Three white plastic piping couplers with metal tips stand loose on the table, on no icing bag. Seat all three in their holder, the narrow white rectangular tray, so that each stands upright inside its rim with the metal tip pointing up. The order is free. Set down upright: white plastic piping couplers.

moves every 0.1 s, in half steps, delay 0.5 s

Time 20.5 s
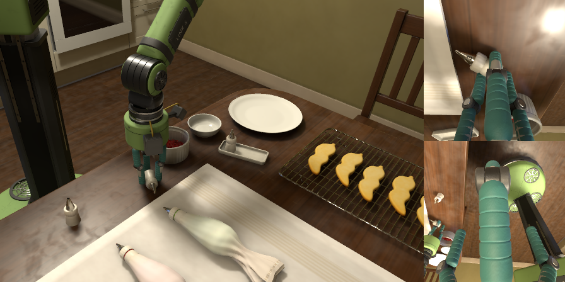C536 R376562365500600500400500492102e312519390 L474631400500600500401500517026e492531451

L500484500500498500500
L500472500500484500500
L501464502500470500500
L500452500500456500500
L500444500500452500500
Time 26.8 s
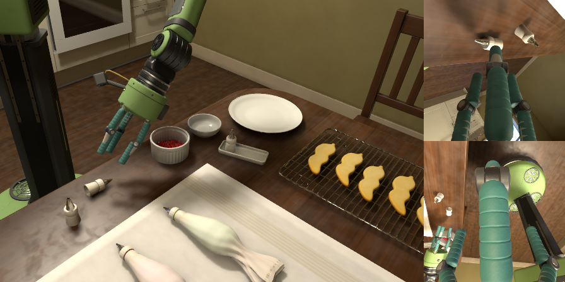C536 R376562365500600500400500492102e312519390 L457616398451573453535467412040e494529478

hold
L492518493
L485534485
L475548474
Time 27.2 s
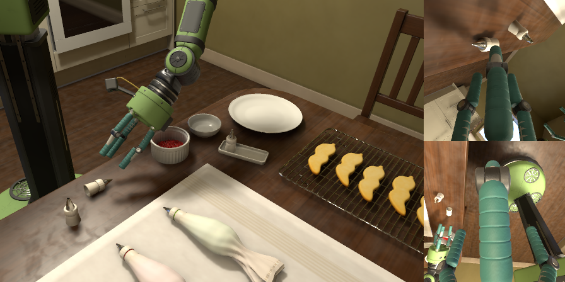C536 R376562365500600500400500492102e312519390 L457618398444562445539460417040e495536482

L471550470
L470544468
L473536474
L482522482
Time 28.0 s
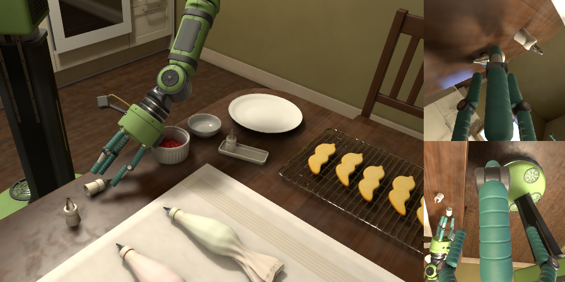C536 R376562365500600500400500492102e312519390 L452627393444562445539460417040e496544476

L500498500500500500482
L500496500
L500494500
L500496500
hold
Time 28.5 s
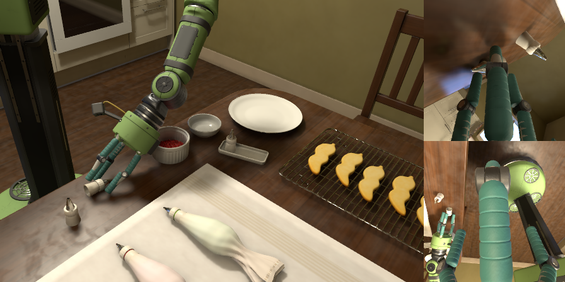C536 R376562365500600500400500492102e312519390 L450629391444562444539460417040e496547473

hold
L500500500500500500490
hold
hold
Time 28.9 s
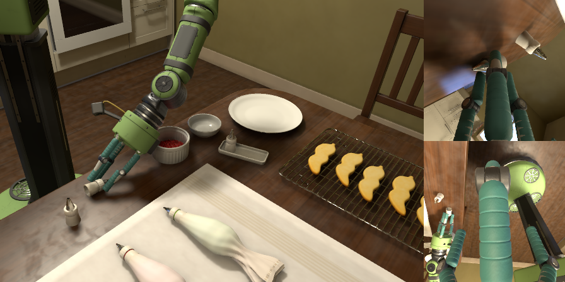C536 R376562365500600500400500492102e312519390 L450629391444562444539460417028e496546473

hold
L500498500
hold
L500496500
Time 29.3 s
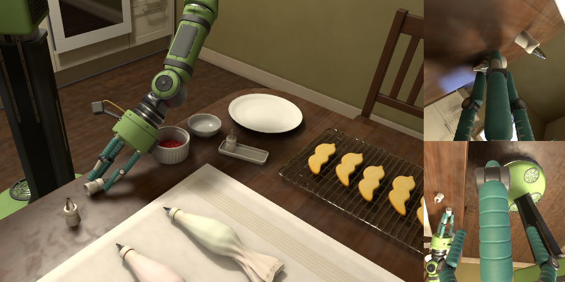C536 R376562365500600500400500492102e312519390 L450628391444562444539460417028e496546473

L500496500
L500494500
hold
L500494500
L500494500
L500494500
L500494500
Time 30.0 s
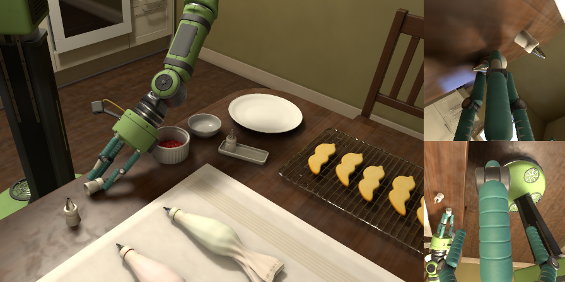C536 R376562365500600500400500492102e312519390 L450628391444562444539460417028e496546473

L500494500
L500494500
L500494500
L500492500
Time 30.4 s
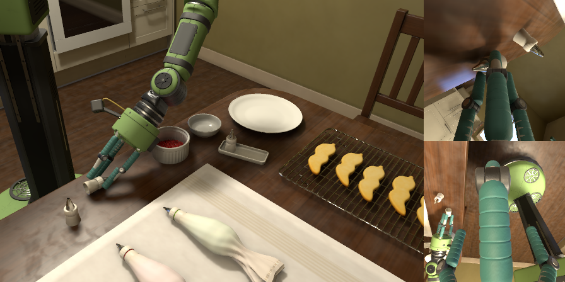C536 R376562365500600500400500492102e312519390 L450627391444562444539460417028e496546474

L500492500
L500492500
L500492500500502500500
L500490500494512492500
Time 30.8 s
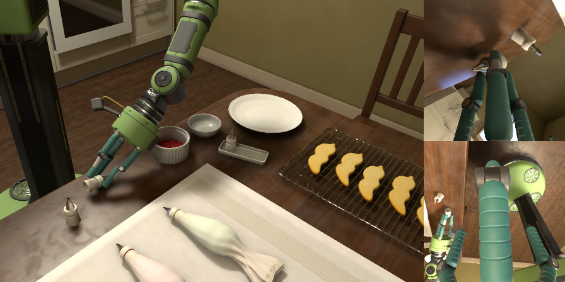C536 R376562365500600500400500492102e312519390 L450626391444562444539460417028e496545474

L500490500487522484500
L500490500482532478500
L500490500480536474500
L500490500479536473500
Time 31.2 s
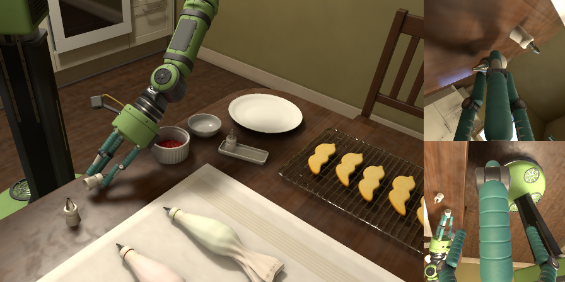C536 R376562365500600500400500492102e312519390 L450625391444562444539460417028e496544475

L501492502479536473500
L499492503479536473500
L501490502479538473500
L500490500479538473500
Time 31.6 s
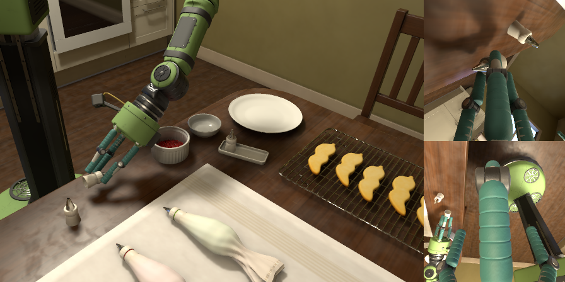C536 R376562365500600500400500492102e312519390 L450623392443563447528454416028e496544475

L500490500479538473500
L500492500479536473500
L498492501479536473500
L499492503479536473500
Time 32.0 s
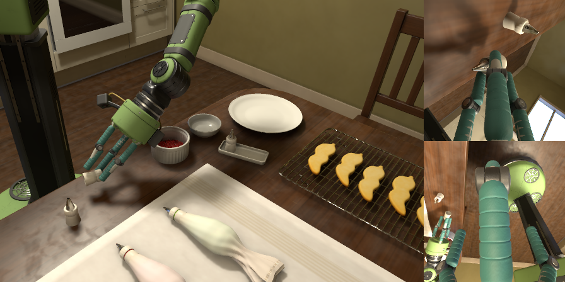C536 R376562365500600500400500492102e312519390 L450622392442565451503442419028e496543475

L501492502479536473500
L501492502479538473500
L500492500480538474500
L500492500479538473500
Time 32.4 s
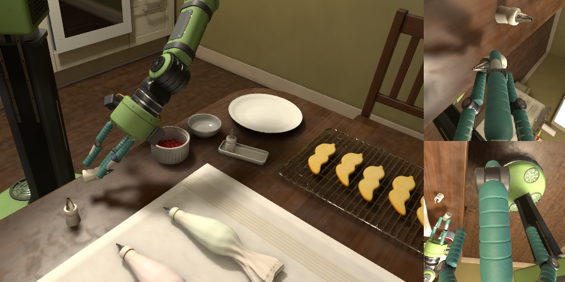C536 R376562365500600500400500492102e312519390 L450620392443569455478434428028e496543475

L500492500479536473500
L498492501479536473500
L499492503479536473500
L496492502479538473500
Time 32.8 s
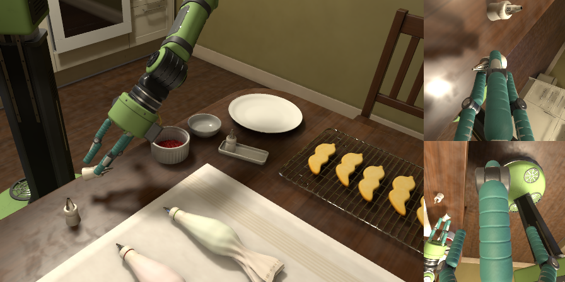C536 R376562365500600500400500492102e312519390 L450619392445572458454432443028e496543475

L496494502479538473500
L498500501479538473500
L496504502480536474500
L498506501480536474500
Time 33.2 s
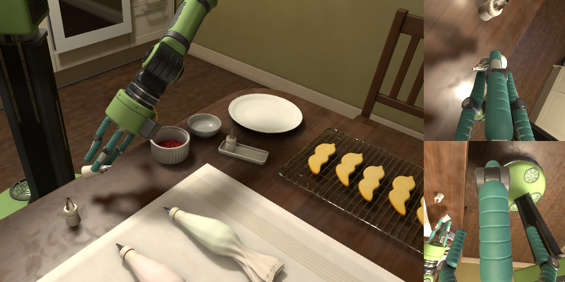C536 R376562365500600500400500492102e312519390 L450618392448576461434435462028e496543475

L498508501479536473500
L500508500479536473500
L498508501479538473500
L500506500479538473500
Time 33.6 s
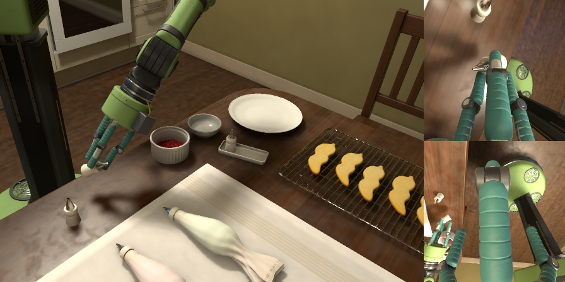C536 R376562365500600500400500492102e312519390 L450617392451579462419443485028e496542475

L500506500480536474500
L500506500485526481500
hold
hold
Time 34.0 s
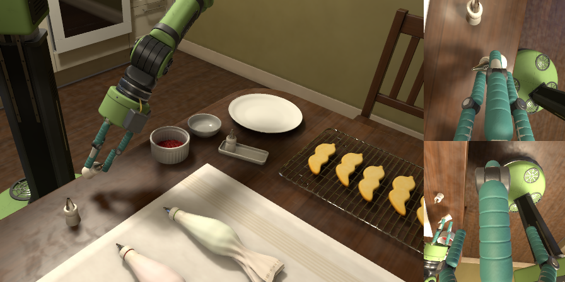C536 R376562365500600500400500492102e312519390 L450618393456582463411455508028e496543474

hold
hold
L500502500494510492500
L500504500487522484500
